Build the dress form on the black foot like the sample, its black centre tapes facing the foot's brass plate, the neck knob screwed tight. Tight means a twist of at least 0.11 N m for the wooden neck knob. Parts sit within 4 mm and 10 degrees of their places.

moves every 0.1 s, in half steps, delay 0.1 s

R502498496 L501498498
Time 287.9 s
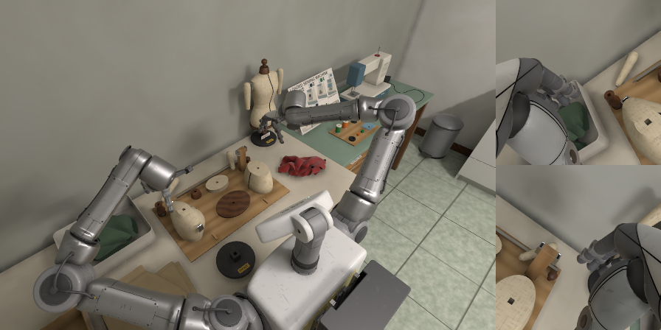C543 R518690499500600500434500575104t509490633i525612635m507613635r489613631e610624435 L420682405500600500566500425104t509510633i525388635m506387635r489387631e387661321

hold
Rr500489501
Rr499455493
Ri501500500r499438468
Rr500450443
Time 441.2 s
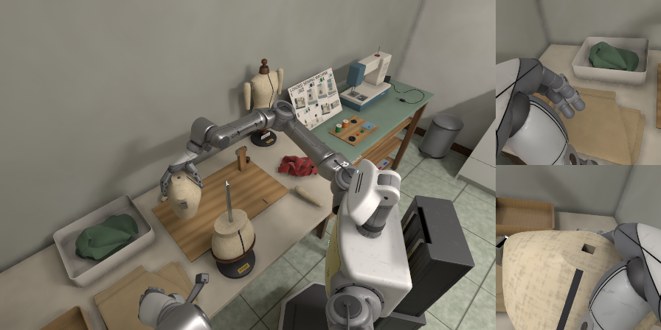C543 R434689421505591460404494474104t508488632i525617630m507617634r489614630e528664498 L447677319510591541597500477060t512487634i525411635m507411636r489456571e516662226

R521418491498536499500
R521420491500536500500
R521418491500536500500
R522420489500536500500
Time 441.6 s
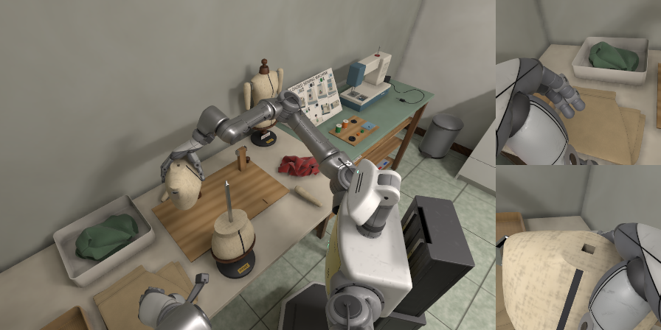C543 R437673419495591459400495500104t508488632i525617630m507617634r489614630e533652496 L447677319510591541597500477060t512487634i525411635m507411636r489456571e516662227

R522418489500538500500
R520420488500536500500
R520418488500536500500e502444462
R520420488500536500500
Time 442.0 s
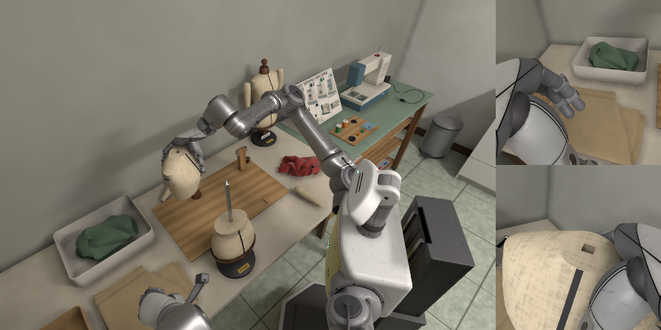C543 R441657417485591462404495526104t508488632i525617630m507617634r489614630e534642492 L447677319510591541597500478060t512487634i525411635m507411636r489456571e516662227

R522418489502536501500
R522418489502536501500
R522418489500536500500
R520420488500536500500
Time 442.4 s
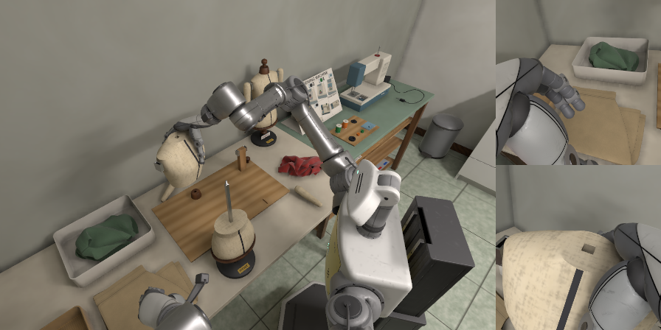C543 R444641415475591467414495550104t508488632i525617630m507617634r489614630e535630483 L447677319510591541597500478060t512487634i525411635m507411636r489456571e516662227

R524420486500538500500e499442436
R535422478500538500500e505440432
R550426468500534500500e510442432
R567446457501526498500
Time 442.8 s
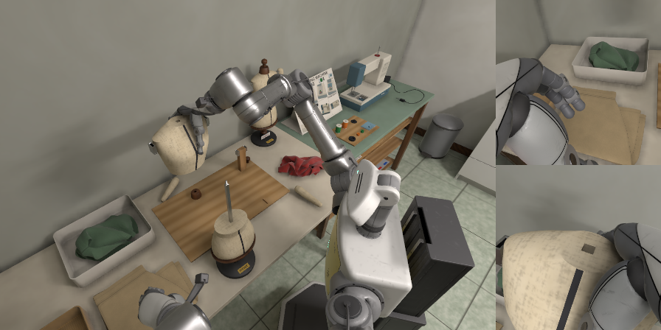C543 R449625411467591474430495572104t508488632i525617630m507617634r489614630e536619471 L447677319510591541597500477060t512487634i525411635m507411636r489456571e516662227

R581468448501518498500
R587490445e542456468
R587502445e547460476
R582506451e536470481
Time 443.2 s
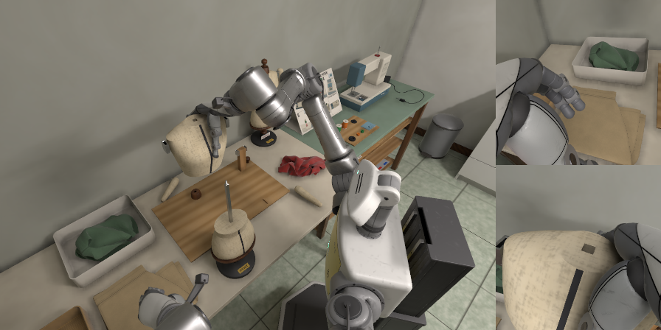C543 R464620400465591479439495579104t508488632i525617630m507617634r489614630e541609462 L447677319510591541597500477060t512487634i525411635m507411636r489456571e516662227

R569506458e520482484
R550506468
R538504477
R523500487
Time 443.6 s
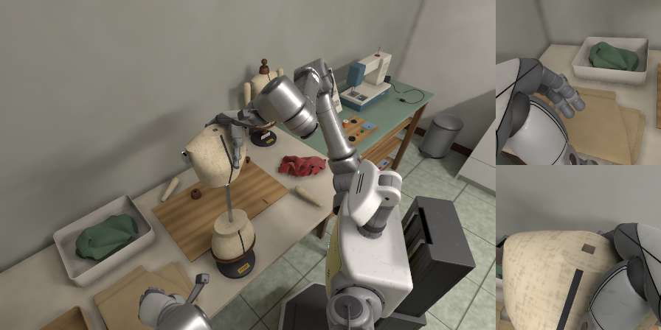C543 R477622392465591479439495579104t508488632i525617630m507617634r489614630e548604459 L447677319510591541597500478060t512487634i525411635m507411636r489456571e516662227

R513498498500500500500
hold
hold
hold
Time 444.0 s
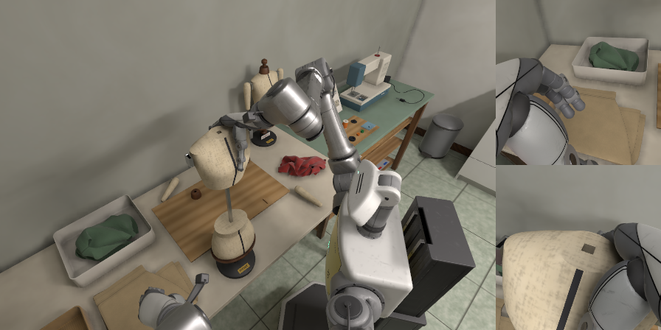C543 R478622391465591479439495579104t508488632i525617630m507617634r489614630e549604459 L447677319510591541597500477060t512487634i525411635m507411636r489456571e516662227

hold
R506506501498498499500
R508518502498496499500
R508524502
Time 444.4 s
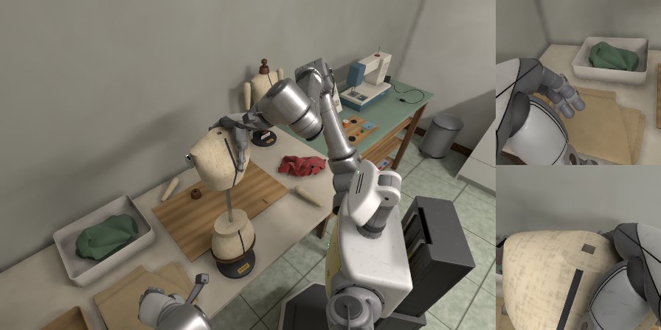C543 R479623391466591478438496578104t508488632i525617630m507617634r489614630e548604459 L447677319510591541597500477060t512487634i525411635m507411636r489456571e516662227

R505522503
R505522503498500499500
R504522502
R504522502
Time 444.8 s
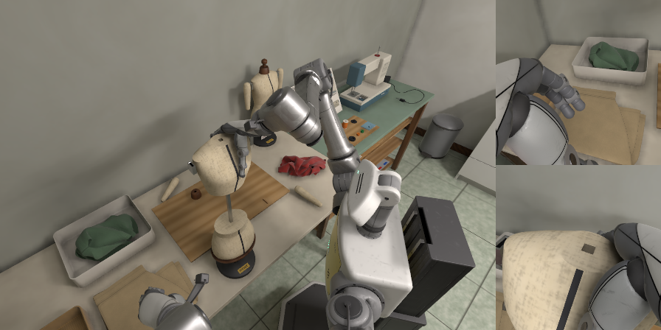C543 R479629391466591477437497578104t508488632i525617630m507617634r489614630e548605461 L447677319510591541597500477060t512487634i525411635m507411636r489456571e516662227

R504524502
R505538503
R504554502
R504574502
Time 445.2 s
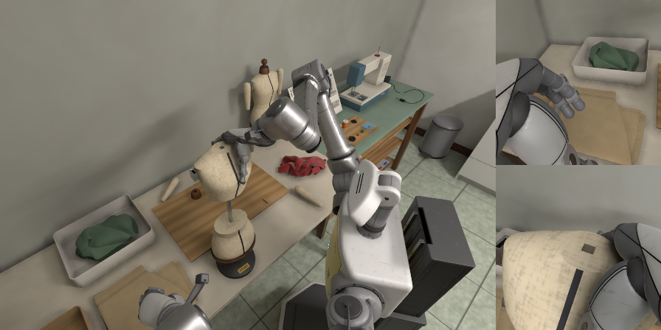C543 R479636391466591477437497578104t508488632i525617630m507617634r489614630e547607463 L447677319510591541597500478060t512487634i525411635m507411636r489456571e516662227

R504584502e484516512
R504590502e481516510
R504588502e476518507
R504586502e471520507
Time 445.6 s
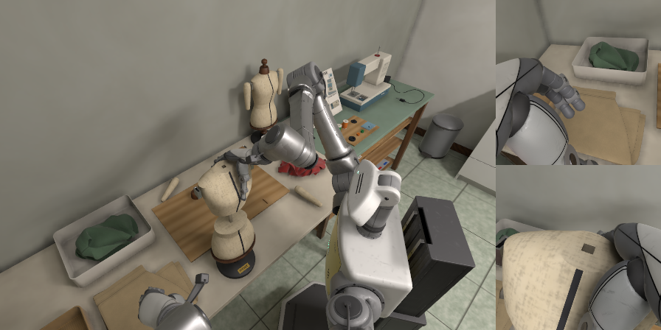C543 R479654391466591477437497578104t508488632i525617630m507617634r489614630e544610466 L447677319510591541597500477060t512487634i525411635m507411636r489456571e516662227

R504582502e470520504
R504568502
R504554502
R505536503
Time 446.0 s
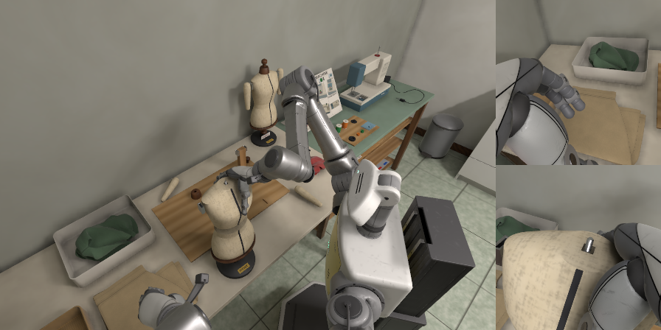C543 R479670391466591477437497578104t508488632i525617630m507617634r489614630e538614467 L447677319510591541597500478060t512487634i525411635m507411636r489456571e516662227

R505524503
R504516502
R504514500
hold
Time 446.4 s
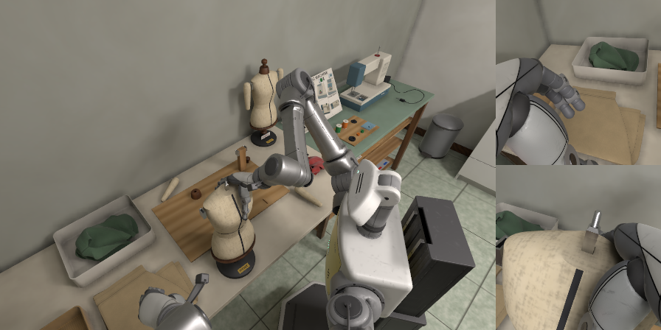C543 R479676391466591477437497578104t508488632i525617630m507617634r489614630e535615467 L447677319510591541597500478060t512487634i525411635m507411636r489456571e516662227

R504500502
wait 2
R502500501t503519503i499492502m500489502r501493501
Rt500501500i500500501m500500501r500500501
Rt500499500i500501500m500501500r500501500
Ri500500499m500500499r500500499
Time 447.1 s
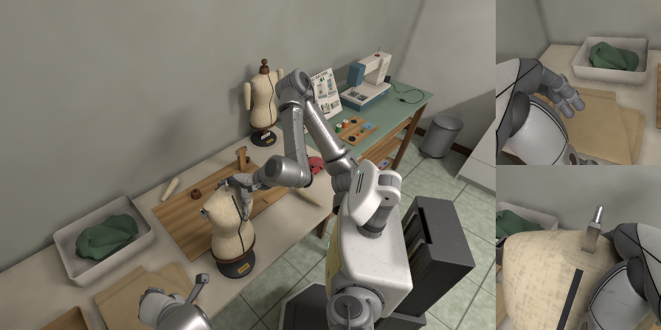C543 R479676391467591477437497578104t508487632i525619630m507618634r489615630e535616467 L447677319510591541597500478060t512487634i525411635m507411636r489456571e516662227

Rt500501501i500500499m500501499r500501499
Rt500501501i500501499m500501499r500502499
Rt500498499i500506496m500504497r500505497
Rt499492495i500514491m500506495r500510494
